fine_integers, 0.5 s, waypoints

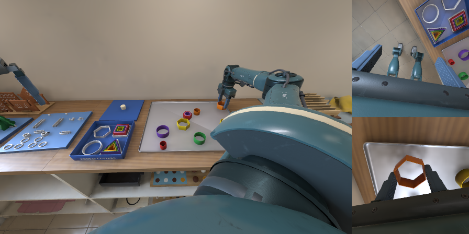R 316 -728 55, -1 0 -100, -87 49 1, 56. L 511 57 323, 0 0 -100, 0 -100 0, 110. Base. Head -46 40. Camera 89 -61 479, 53 -55 -64, -72 -70 0
31613,-72758,5499,15866,-27007,-34,5620,51146,5655,32255,-31411,-1,10,11000,0,0,0,-7992,6998

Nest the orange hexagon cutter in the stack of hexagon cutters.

35830,-64829,8494,19033,-24895,-20,5268,51140,5678,32272,-31416,0,3,11000,9,8,0,-7987,6998
